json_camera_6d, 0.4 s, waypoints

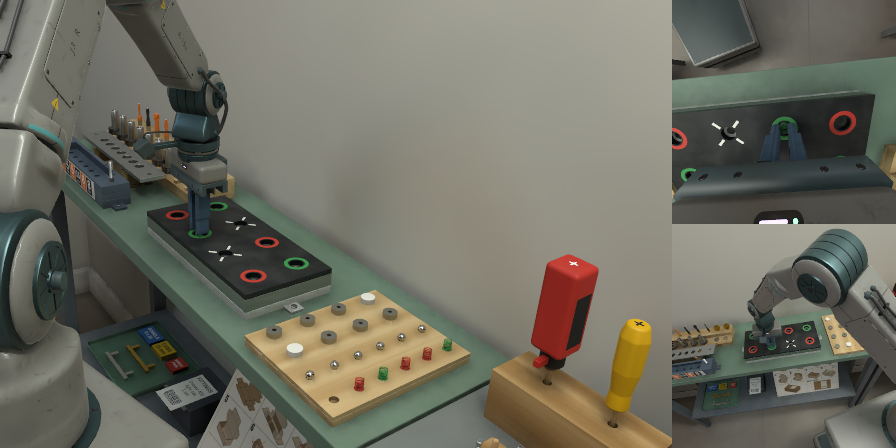R -227 0 1143, -6 91 42, -60 -37 71, 11. Base. Camera 552, 6 -91 -42
{"arm": {"position": [-0.227, 0.000, 1.143], "rotation": [-0.798, 0.205, -0.566, -0.599, -0.371, 0.710], "gripper": 0.011}, "base": [0.000, 0.000, 0.000]}

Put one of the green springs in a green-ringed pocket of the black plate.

{"arm": {"position": [-0.228, 0.000, 1.147], "rotation": [-0.791, 0.209, -0.575, -0.608, -0.366, 0.704], "gripper": 0.007}, "base": [0.000, 0.000, 0.001]}
